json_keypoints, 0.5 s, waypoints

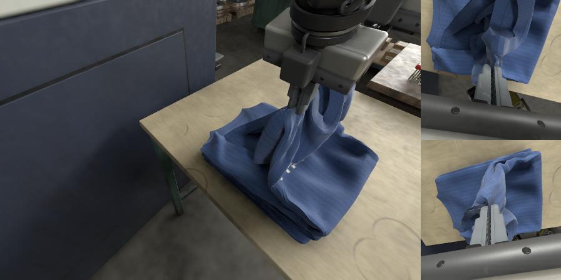R 464 -264 1077, 4 1 -100, -74 -67 -3, 3. L 365 -137 1060, 18 -17 -97, -71 -70 -1, 3. Base. Head 0 49. Camera 118 0 1256, 66 0 -75, 0 -100 0
{"right": {"points": [459.6, -265.4, 1197.3, 472.7, -256.6, 1077.8, 455.7, -272.1, 1077.0]}, "left": {"points": [343.7, -116.9, 1176.5, 356.9, -145.7, 1060.2, 373.5, -129.2, 1060.3]}, "base": [0.0, 0.0, 0.000], "head": [0.000, 0.850]}

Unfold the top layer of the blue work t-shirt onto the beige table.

{"right": {"points": [471.3, -253.7, 1182.4, 483.6, -245.7, 1062.9, 468.2, -259.6, 1062.2]}, "left": {"points": [371.3, -95.3, 1142.8, 383.3, -123.6, 1026.3, 398.9, -107.9, 1026.2]}}
